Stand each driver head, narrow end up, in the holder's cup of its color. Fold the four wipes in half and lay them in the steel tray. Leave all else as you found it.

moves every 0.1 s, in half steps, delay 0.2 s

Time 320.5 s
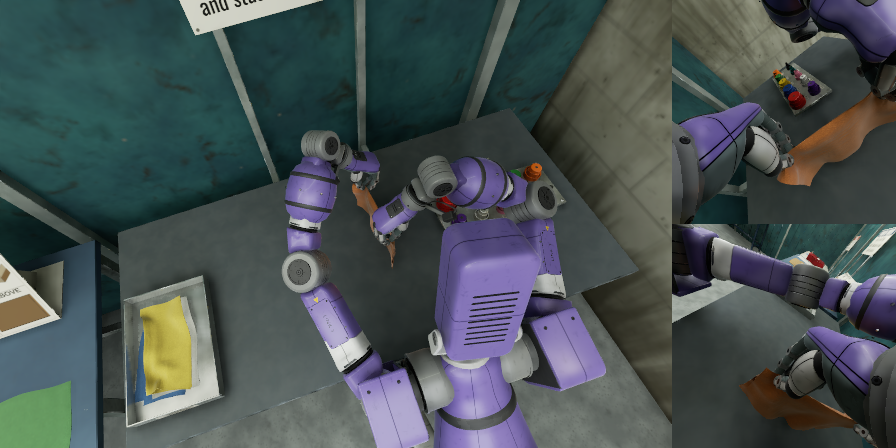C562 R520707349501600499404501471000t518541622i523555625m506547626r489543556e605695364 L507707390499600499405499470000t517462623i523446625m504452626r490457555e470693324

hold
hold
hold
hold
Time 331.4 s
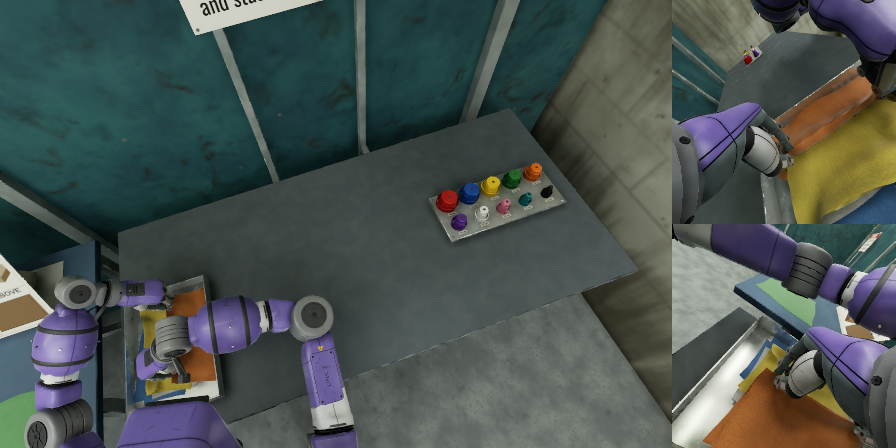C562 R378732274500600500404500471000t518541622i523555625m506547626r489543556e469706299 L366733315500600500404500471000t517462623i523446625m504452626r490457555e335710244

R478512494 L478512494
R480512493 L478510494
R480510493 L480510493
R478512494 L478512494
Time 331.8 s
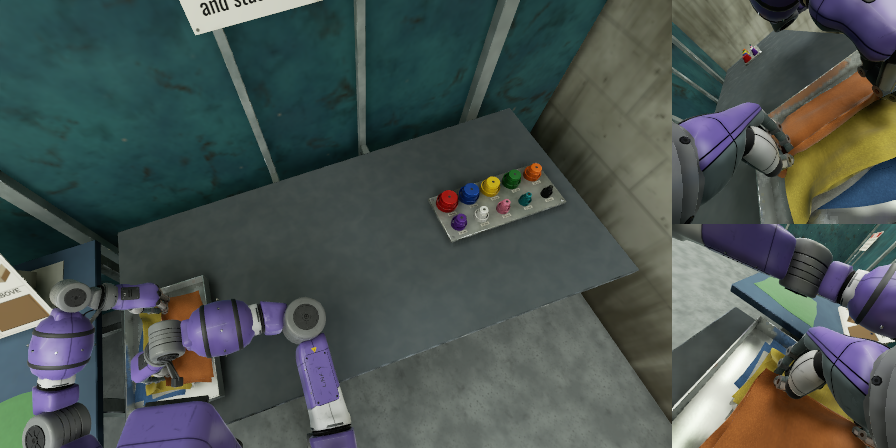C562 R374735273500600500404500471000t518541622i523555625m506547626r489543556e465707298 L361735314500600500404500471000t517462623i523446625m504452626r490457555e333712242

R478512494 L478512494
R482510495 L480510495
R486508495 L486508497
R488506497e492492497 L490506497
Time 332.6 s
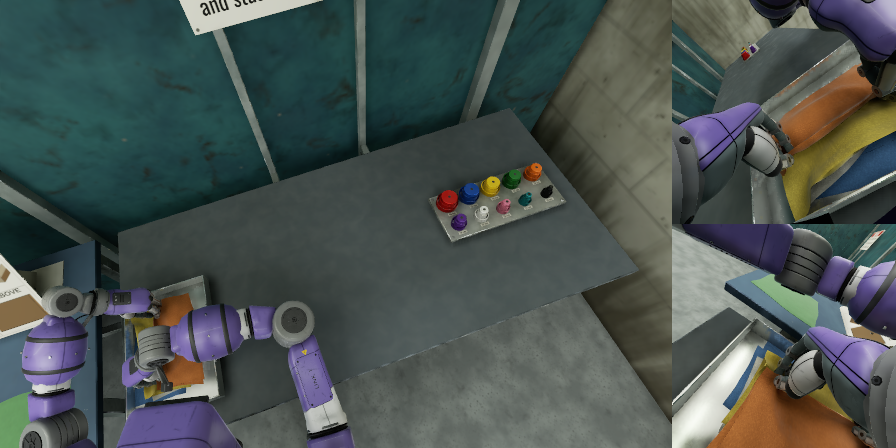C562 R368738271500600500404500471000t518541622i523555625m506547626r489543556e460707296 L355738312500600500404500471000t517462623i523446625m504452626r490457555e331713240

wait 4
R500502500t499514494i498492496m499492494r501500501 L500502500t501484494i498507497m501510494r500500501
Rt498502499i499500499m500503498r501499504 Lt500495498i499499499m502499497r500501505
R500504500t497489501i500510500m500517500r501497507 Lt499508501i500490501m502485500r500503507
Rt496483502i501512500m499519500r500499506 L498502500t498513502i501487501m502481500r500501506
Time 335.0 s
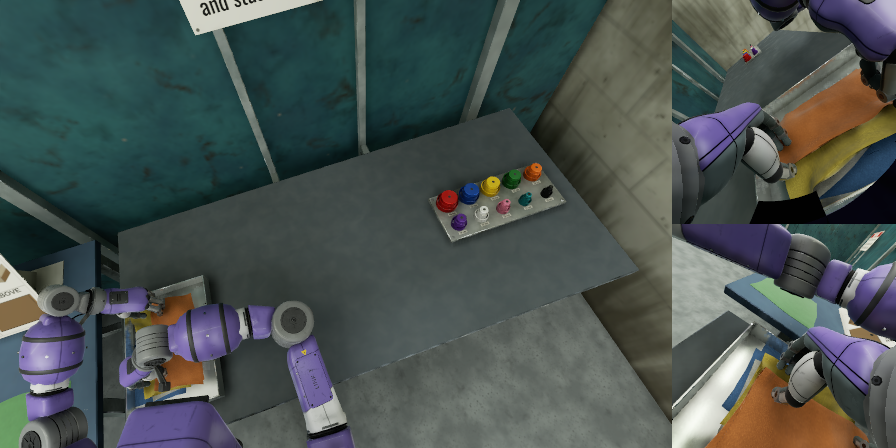C562 R368734271500600500404500471027t515526624i524568625m506568625r490540566e460706296 L355734312500600500404500471028t515475624i524431626m507432625r490460566e332712241

R512466503500500500500 L510466503
R512468503 L512468505
R514468505 L514470505
R514470505 L514468505
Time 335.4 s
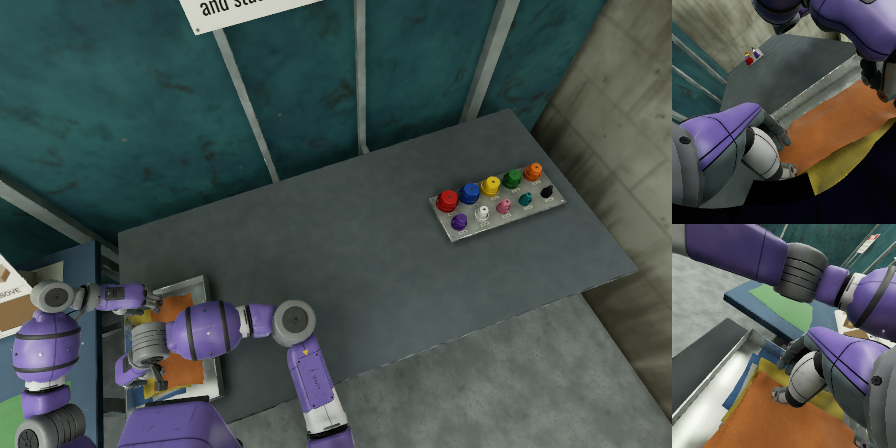C562 R370727272500600500404500471027t515526624i524568625m506568625r490540566e461702296 L357727313500600500404500471028t515475624i524431626m507432625r490460566e334707243

R514468505 L514468505
R512476505 L512476503
R510482503 L510482501
R504490502
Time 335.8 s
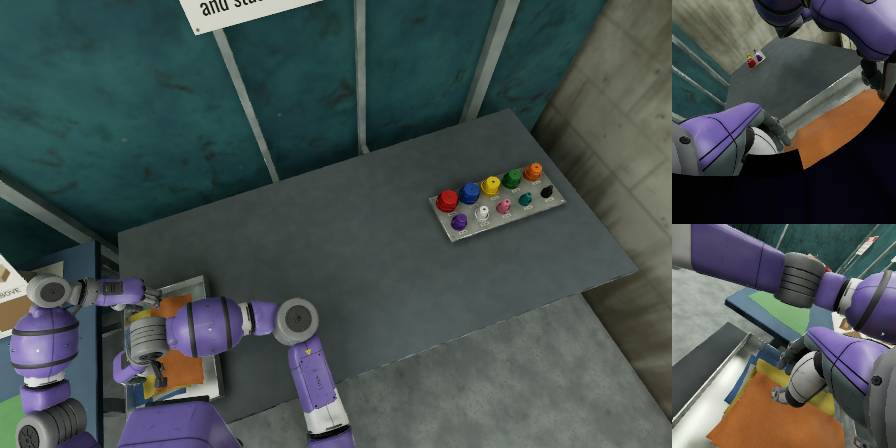C562 R373721273500600500404500471027t515526624i524568625m506568625r490540566e463699296 L360721314500600500404500471028t515475624i524431626m507432625r490460566e336704245

R500496500
L500500500
hold
hold
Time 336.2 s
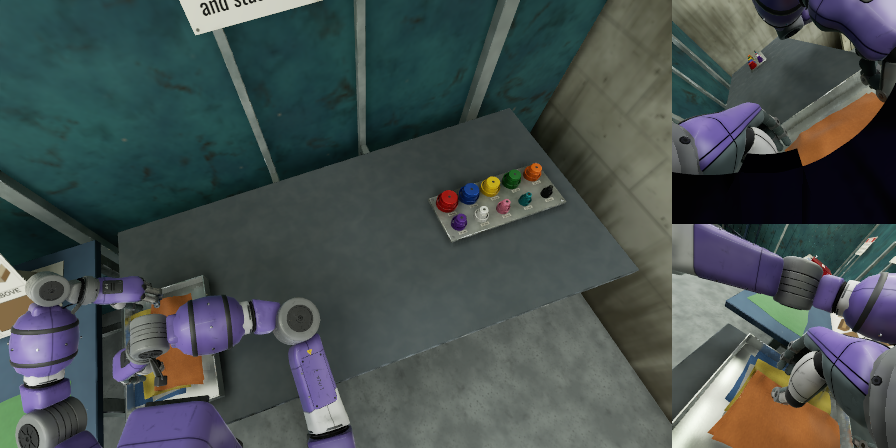C562 R373720273500600500404500471027t515526624i524568625m506568625r490540566e463699296 L361720314500600500404500471028t515475624i524431626m507432625r490460566e336703245

R504498502t500493500i500507500m500507500 L502496500t500505500i500495500m500494500
R508494501t500487500i500512500m500512500 L504494502t500511500i500489500m500489500
R514488503t500483500i500517500m500517500e512488501 L506490502t500516500i500484500m500484500
R518482505t500482500i500518500m500518500 L508486499t500518500i500482500m500483500
R522478506t500481500i500518500m500518500 L512480499t500519500i500482500m500482500
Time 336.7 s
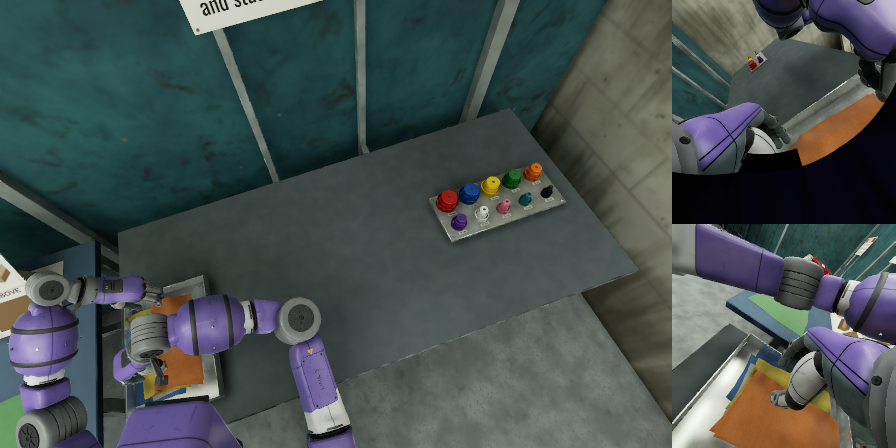C562 R375719273500600500404500471049t515515624i524579625m506579625r490540566e464698296 L362719314500600500404500471047t515484625i524422626m507422626r490460566e337703245

R526478506t501482500i499514501m500518500 L514480501t500519500i500482500m500482500
R529474508t501484499i499512500m500516500 L516478501t500517498i500487499m500483499
R529472508m500510500 L516478501i500492498
R529476508i500506499 L516478501i500496499m500494500
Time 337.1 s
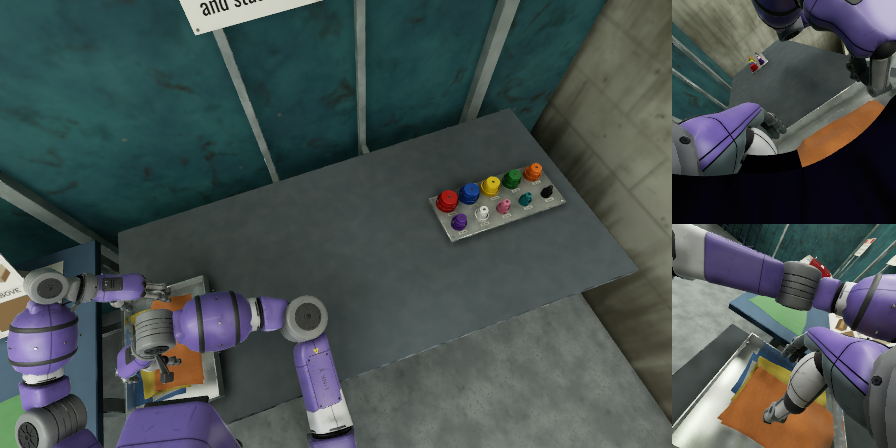C562 R380714275500600500404500471094t515492624i523600626m506602625r490540566e469696297 L364715314500600500404500471093t515507624i524398626m507400626r490460566e338700246

R529476510 L516478501
R531478508 L518480501
R533480508 L518480503
R533482510 L520482503
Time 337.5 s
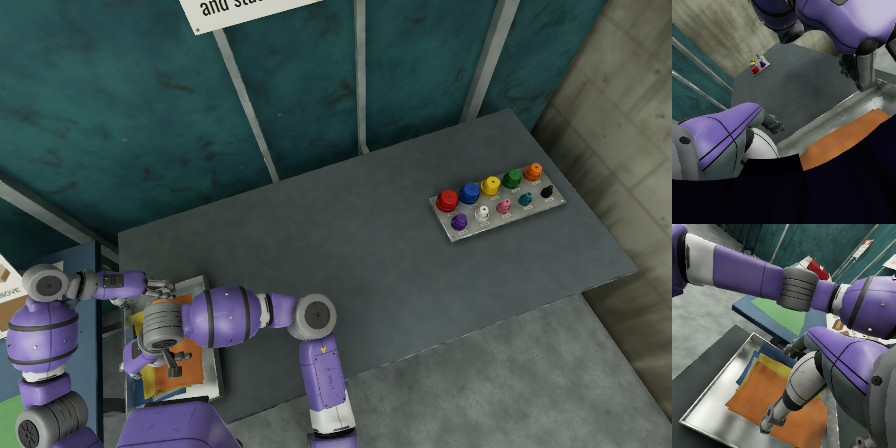C562 R386709277500600500404500471096t515488623i523604625m506606625r490540566e473694298 L368710314500600500404500471096t515512623i524396625m507393625r490460566e340698248

R533484510 L520482503
R535484510e530492502 L522482503
R535486510e532492502 L520484503
R537488512 L522486504
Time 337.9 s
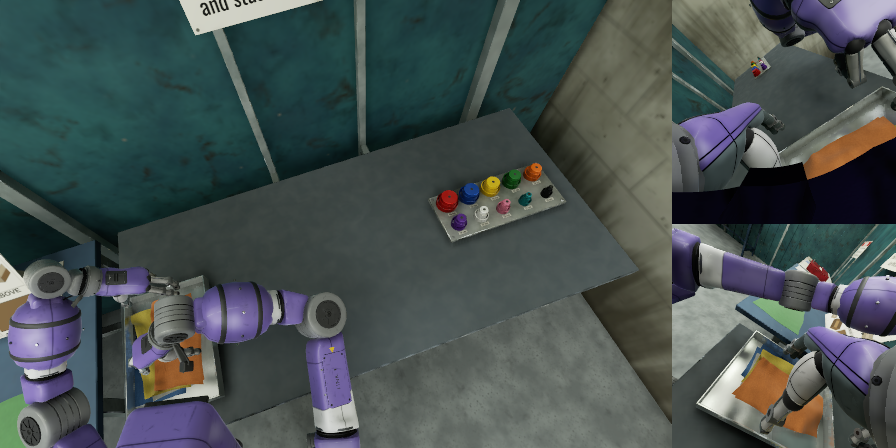C562 R393705278500600500404500471096t515488623i523604625m506606625r490540566e479694298 L372706315500600500404500471096t515512623i524396625m507393626r490460566e342696249

R535490512 L522486504
R537492512 L524486504
R535492510 L524486504
R531492510 L520490505e510486503
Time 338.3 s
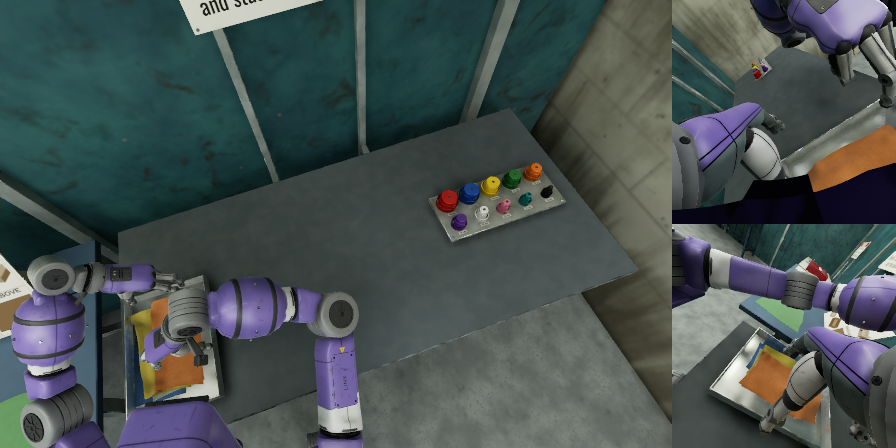C562 R401703281500600500404500471096t515488623i523604625m506606625r490540566e485694298 L377703316500600500404500471096t515512623i524396625m507393626r490460566e345694251

R524492506 L516492503
R520494505 L512494503
R514496503 L510496501
hold
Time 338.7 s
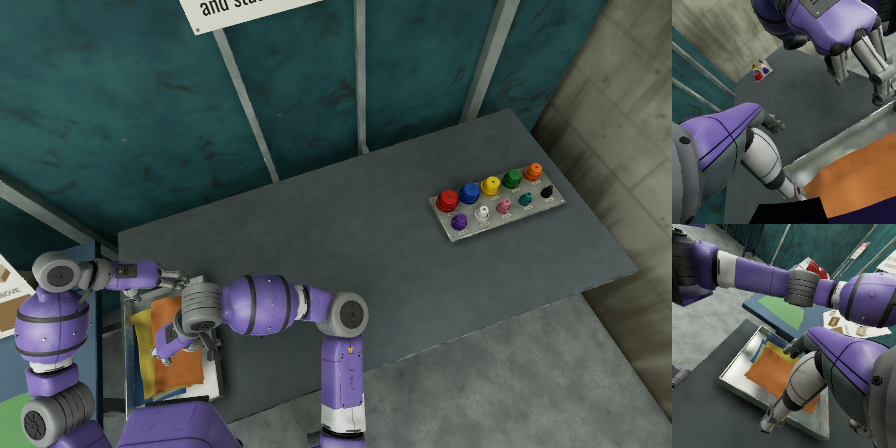C562 R406701282500600500404500471096t515488623i523604625m506606625r490540566e489694298 L380701316500600500404500471096t515512623i524396625m507393626r490460566e347692252

R502500502 L502498500
hold
hold
hold
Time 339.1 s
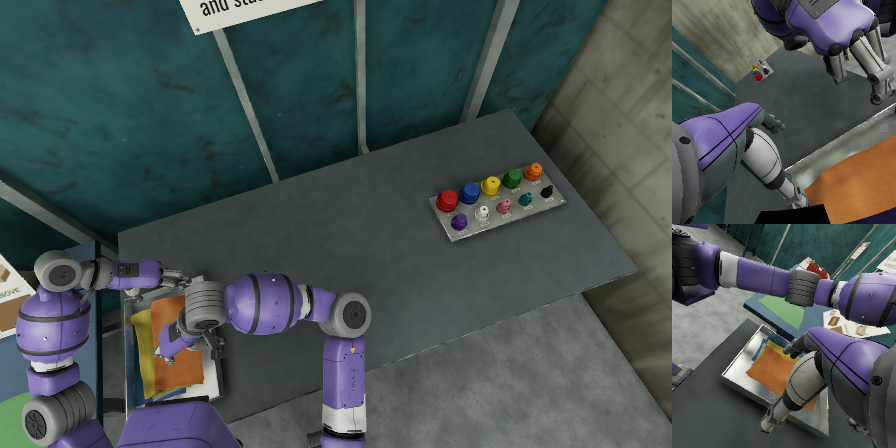C562 R407701283500600500404500471096t515488623i523604625m506606625r490540566e490694298 L381701316500600500404500471096t515512623i524396625m507393626r490460566e347692252

hold
hold
hold
hold
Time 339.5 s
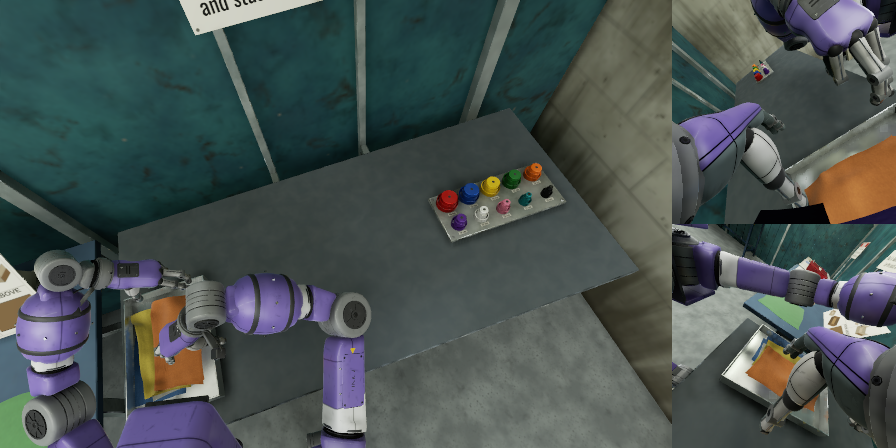C562 R407701283500600500404500471096t515488623i523604625m506606625r490540566e490694298 L381701316500600500404500471096t515512623i524396625m507393626r490460566e347692252

hold
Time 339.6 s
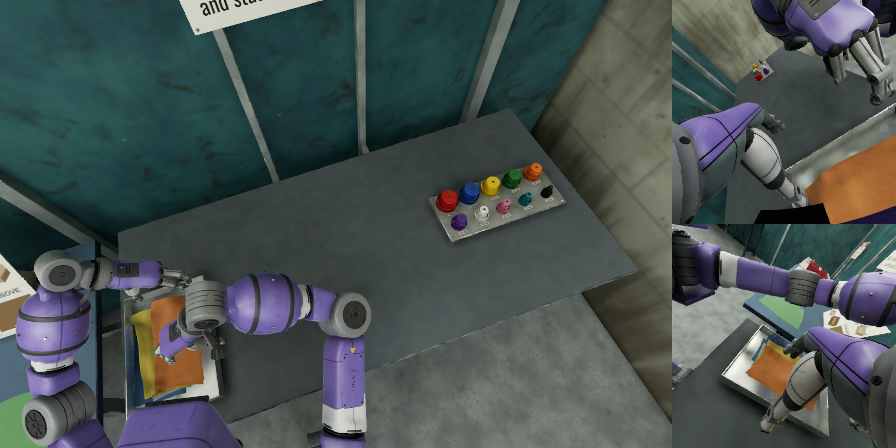C562 R407701283500600500404500471096t515488623i523604625m506606625r490540566e490694298 L381701316500600500404500471096t515512623i524396625m507393626r490460566e347692252

hold
hold
hold
hold
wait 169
done
